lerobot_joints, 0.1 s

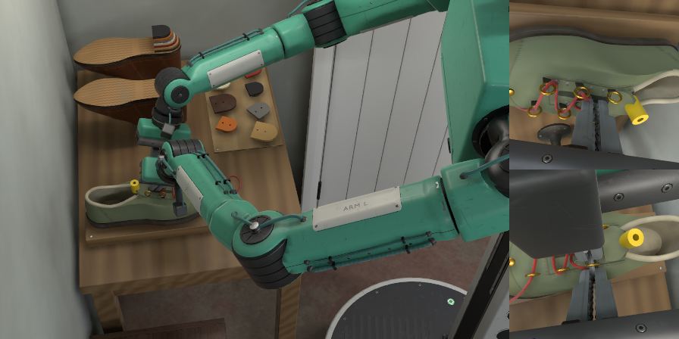R joints 45 22 -54 65 66 -59 98, 715 -110 120, 21 46 -86, 92 21 34, 4. L joints 65 7 -97 62 55 -43 -12, 706 -75 122, 39 -31 -87, 92 21 34, 4. Torso joints 851. Base. Camera 414 937 1450, 5 -63 -78, -100 -8 0
{"right_j1.pos": 45.2, "right_j2.pos": 22.0, "right_j3.pos": -54.4, "right_j4.pos": 64.7, "right_j5.pos": 65.7, "right_j6.pos": -59.4, "right_j7.pos": 98.4, "right_grip.pos": 4, "left_j1.pos": 64.9, "left_j2.pos": 7.1, "left_j3.pos": -97.4, "left_j4.pos": 62.3, "left_j5.pos": 55.3, "left_j6.pos": -42.6, "left_j7.pos": -11.7, "left_grip.pos": 4, "t1.pos": 850.6, "forward.pos": 0.0, "left.pos": 0.0, "turn_left.pos": 0.0}

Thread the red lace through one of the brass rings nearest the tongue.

{"right_j1.pos": 45.2, "right_j2.pos": 21.9, "right_j3.pos": -54.4, "right_j4.pos": 64.7, "right_j5.pos": 65.8, "right_j6.pos": -59.5, "right_j7.pos": 98.5, "right_grip.pos": 14, "left_j1.pos": 64.8, "left_j2.pos": 6.9, "left_j3.pos": -97.4, "left_j4.pos": 61.9, "left_j5.pos": 55.2, "left_j6.pos": -42.5, "left_j7.pos": -11.7, "left_grip.pos": 0, "t1.pos": 850.5, "forward.pos": 0.0, "left.pos": 0.0, "turn_left.pos": 0.0}
